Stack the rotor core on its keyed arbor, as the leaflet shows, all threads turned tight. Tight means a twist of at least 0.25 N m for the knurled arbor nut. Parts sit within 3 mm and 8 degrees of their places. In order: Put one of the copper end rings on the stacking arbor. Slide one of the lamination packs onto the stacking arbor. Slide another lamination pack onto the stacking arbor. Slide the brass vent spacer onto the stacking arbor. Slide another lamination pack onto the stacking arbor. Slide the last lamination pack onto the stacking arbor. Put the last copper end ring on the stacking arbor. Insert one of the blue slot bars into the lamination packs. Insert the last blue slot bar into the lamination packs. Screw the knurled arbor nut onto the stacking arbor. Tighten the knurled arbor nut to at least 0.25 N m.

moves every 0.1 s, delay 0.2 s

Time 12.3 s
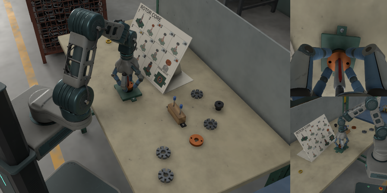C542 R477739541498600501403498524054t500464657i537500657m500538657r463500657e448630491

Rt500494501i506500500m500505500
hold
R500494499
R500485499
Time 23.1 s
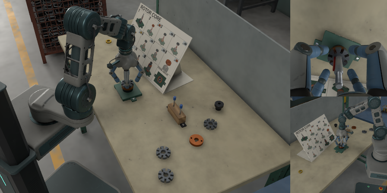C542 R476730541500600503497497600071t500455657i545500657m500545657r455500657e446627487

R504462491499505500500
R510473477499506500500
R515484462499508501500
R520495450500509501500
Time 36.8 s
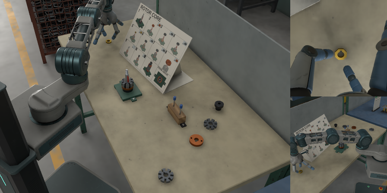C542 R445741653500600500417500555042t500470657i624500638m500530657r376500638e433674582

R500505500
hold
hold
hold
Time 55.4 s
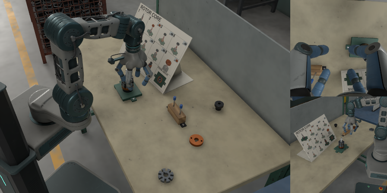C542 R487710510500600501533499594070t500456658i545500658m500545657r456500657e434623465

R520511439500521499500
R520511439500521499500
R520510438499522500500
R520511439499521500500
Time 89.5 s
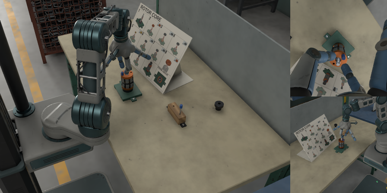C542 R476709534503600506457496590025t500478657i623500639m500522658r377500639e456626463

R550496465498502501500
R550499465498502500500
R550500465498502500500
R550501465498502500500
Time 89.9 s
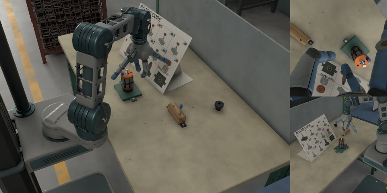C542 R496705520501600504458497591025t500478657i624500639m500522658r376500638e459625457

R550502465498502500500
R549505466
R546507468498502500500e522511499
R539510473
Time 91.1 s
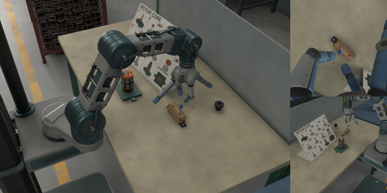C542 R537713491500600500462500593025t500478657i624500639m500522658r376500638e476632455

R498518500
R498523500500501500500
R498523500
R499519499
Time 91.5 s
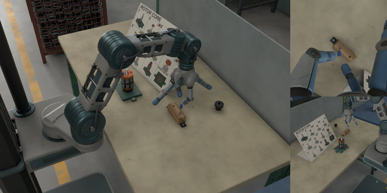C542 R536717492500600500462500593025t500478657i624500639m500522658r376500638e476633456

R500513499
R500507500
hold
hold
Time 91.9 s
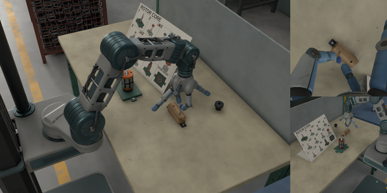C542 R536725491500600500463500593025t500478657i624500639m500522658r376500638e478634456

hold
Rt500504500m500495500
R500500500
Rt500505500m500494500
Rt500505500m500494500
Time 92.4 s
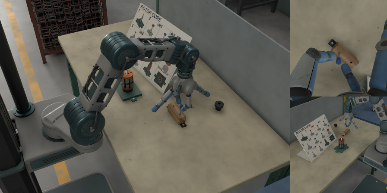C542 R536725492500600500463500593024t500479657i624500639m500521658r376500638e478634457

Rt500505500m500494500
Rt500505500m500494500
Rt500501500m500498499
Rt500511494i499500501m500482489r501500501
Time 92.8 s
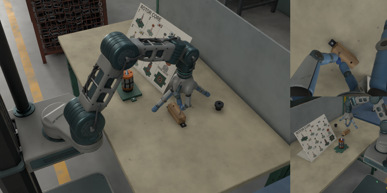C542 R536725491500600500463500593011t500485657i624500639m500514658r376500638e478634457

Rt500522485i496500504m500466474r504500504
Rt500529478i493500506m500457462r507500506
R500495500i493500506m500458463r507500506
R500487500t500527480i493500506r507500506
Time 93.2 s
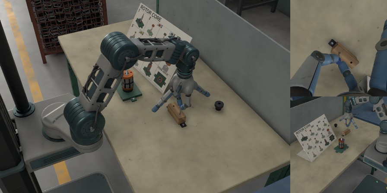C542 R536725492500600500463500593006t500487657i622500640m500512657r377500639e478634457

R500479499t500527481i493500505r507500505
R500475499i494500504r506500505
R499472500i495500503r505500504
R497470503i493500504r506500504
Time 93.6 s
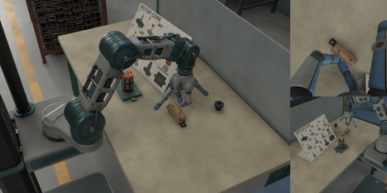C542 R536720492500600500463500593005t500488656i614500647m500512657r386500647e477633456

R489470511i493500504r502500501
R478473522499499500500i493500504
R467477533i493500504r502500501
R460482539500498501500i494500503r504500503
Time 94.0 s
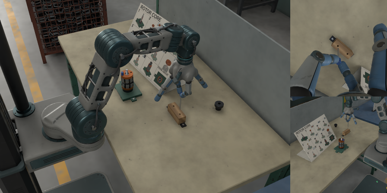C542 R535709492500600500463500593005t500488656i607500651m500512657r392500651e473630455

R456486541500498501500
R456488542500498501500
R455491543500498501500i498500501r498500498
R455493543500498501500r495500497e493502513
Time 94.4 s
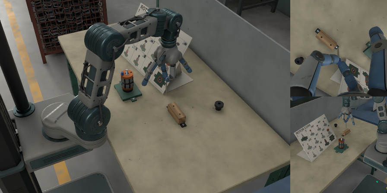C542 R518699509501600500461500592005t500488656i599500655m500512657r395500653e466627459

R456495543500498500500
R457497541500498500500
R461500539500498501500
R467501532
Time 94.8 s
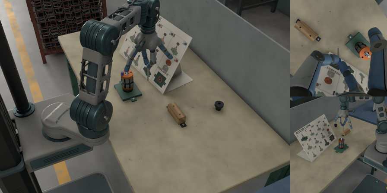C542 R498696527501600499459501591005t500488656i597500656m500512657r392500651e462627465

R475501523501499501500
R483501516
R491501509
R497501504
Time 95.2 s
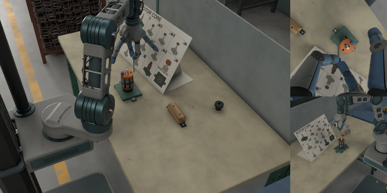C542 R484696541500600499457501590005t500488656i597500656m500512657r391500650e461627473

hold
hold
hold
hold
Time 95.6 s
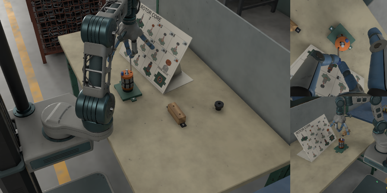C542 R481697543500600500457500590005t500488656i597500656m500512657r391500650e461627474

R501502500502500501500
R501505500503500502500
R500506499
R500507499501500501500
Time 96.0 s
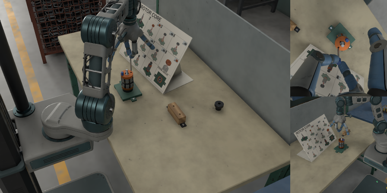C542 R482697544499600502457498590005t500488656i597500656m500512657r391500650e461627474

R500508500
R500510500
R500515500
R500519500t500526482m500458462
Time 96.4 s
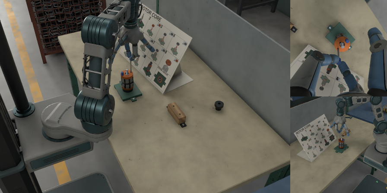C542 R482701543498600503457496590005t500488656i597500656m500512657r391500650e462627473

R500521500
R500522499
R500520499
R500517500
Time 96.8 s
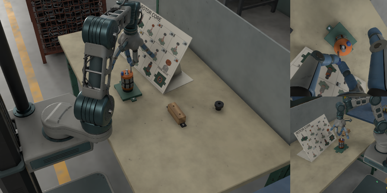C542 R482709543497600503457496590005t500488656i597500656m500512657r391500650e462628474

R500514500
R499512500
R499508500
R500506500
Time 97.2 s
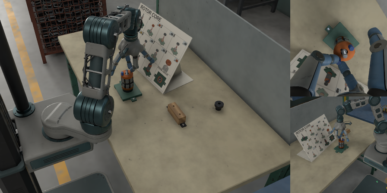C542 R482716543497600503457496590005t500488656i597500656m500512657r391500650e462629476

hold
hold
hold
Rt500518489m500467475r501500501
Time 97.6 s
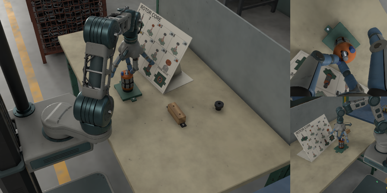C542 R481718543498600503457496590005t500488656i597500656m500512657r391500650e463630476

Rt500498501i499500500m500485491r504500502
Rt500460510i498500501m500530508r510500505
Rt500434506i497500501m500568505r513500506
Rt500429500i497500501m500578502r511500505
hold
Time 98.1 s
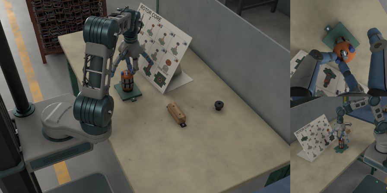C542 R481718544498600503457496590012t500481659i596500656m500512657r395500653e462629476

R500500499t500479493m500529492
hold
R500500500t500496499
R500494501t500512500i488500500m500490499r513500500
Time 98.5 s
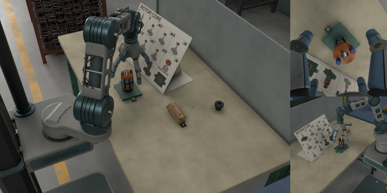C542 R481718543498600503457496590160t500409658i593500657m500590659r406500657e462630476

R501485500m500488500
R510479496500499499500i489500500m500488500
R524479490t500510499i489500499m500489499r510500499
R539485485500499500500t500511500i489500500m500489500r511500500
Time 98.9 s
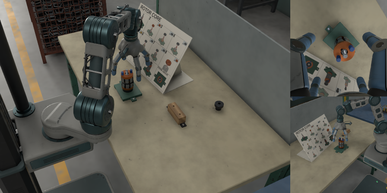C542 R482714543498600503457496590145t500419658i583500658m500583658r417500658e462629475

R552495479500499500500t500512500i489500500m500488500r511500500
R560503476499498500500t500512500i488500500m500488500r512500500e520509497
R562509475499498499500t500512500i488500500m500488500r511500500e523514499
R562512475499498499500t500512500i489500500m500488500r511500500e525512501
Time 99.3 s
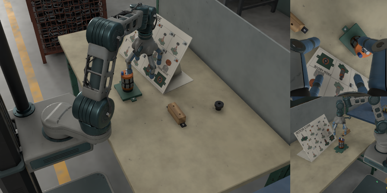C542 R500710536498600503455496589119t500432658i571500658m500570658r429500658e466629472

R562513476500498499500t500512500i488500500m500488500r512500500e528513502
R562514477500498499500t500512500i488500500m500488500r512500500e531516503
R562514476499498498500t500512500i488500500m500488500r512500500e531519504
R562513476t500512500i488500500m500488500r512500500
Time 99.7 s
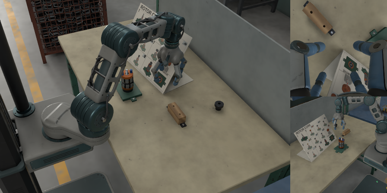C542 R527715525498600502451497587089t500447658i557500658m500556658r442500658e478635473

R562514478499498498500t500512500i488500500m500488500r512500500
R562515481t500505500i488500500m500489500r513500500
R563516484500499498500t500504500i494500500m500495500r506500500
R558516489500499498500i495500500m500496500r506500500
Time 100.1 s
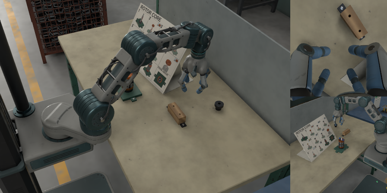C542 R554720515499600501449499586060t500462658i542500658m500541658r456500658e493644475

R550516495t500506499i493500498m500493498r507500498
R539513500499499499500t500501500i498500500m500499500r502500500
R527509503m500499500r501500500
R515506505500500498500m500502501
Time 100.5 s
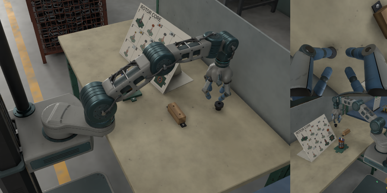C542 R577727510499600501448499585049t500466657i535500657m500534657r465500657e510659480

Rt500499500
hold
hold
hold
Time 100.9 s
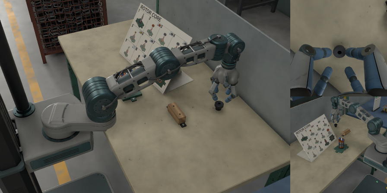C542 R582729511500600500447500585052t500465658i535500658m500536658r465500657e515668485

hold
R499509499500495500500
R498518498500490500500
R498523498500489500500e500507493
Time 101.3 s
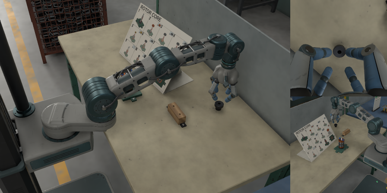C542 R582729511501600500446500584052t500465657i535500658m500536658r465500657e515667486

R499523499500489500500
R499519499
R499513500500498500500
R500506500
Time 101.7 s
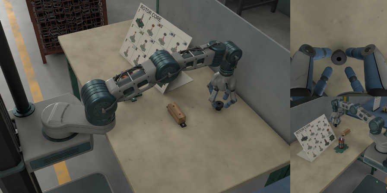C542 R582738511500600500435500576052t500465657i535500658m500536658r465500657e515670484

R500502500
hold
R500500500
Rt500506500i494500500m500494500r506500500
Rt500504499i495500499m500495499r504500499
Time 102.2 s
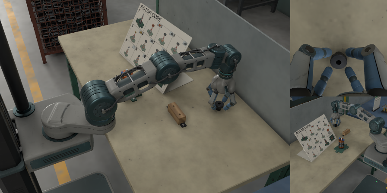C542 R582741510500600500433500575052t500465657i535500658m500536658r465500657e515671483

Rt500513495i479500492m500480492r520500492
Rt500505500i495500500m500495500r505500500
Rt500501502i503500502
Rt500504498i490500496m500492497r509500497
